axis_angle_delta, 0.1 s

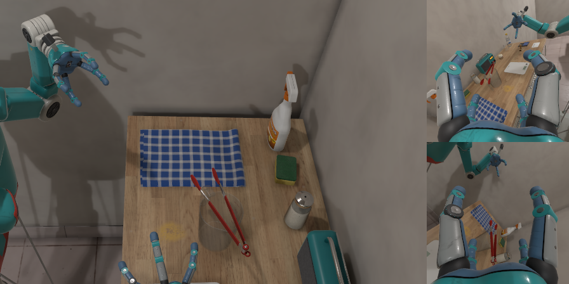R 482 -156 373, -18 98 -9, 97 19 14, 126, tips 0 -73 123, 72 0 123, 0 72 123, -72 0 123. L 304 307 390, 61 -78 -13, -70 -61 38, 109, tips 0 61 123, 61 0 123, 0 -61 123, -61 0 123. Camera 450 -618 1301, 13 63 -77, 99 -8 11

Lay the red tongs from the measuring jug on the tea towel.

right position: 0.0 0.0 0.0
left position: 3.8 -2.0 -1.8; rotation: 0.49 0.87 0.09 5.4; gripper: 9.4; thumb: 0.0 -0.6 0.0; index: -1.1 0.0 0.0; middle: 0.0 1.1 0.0; ring: 1.1 0.0 0.0
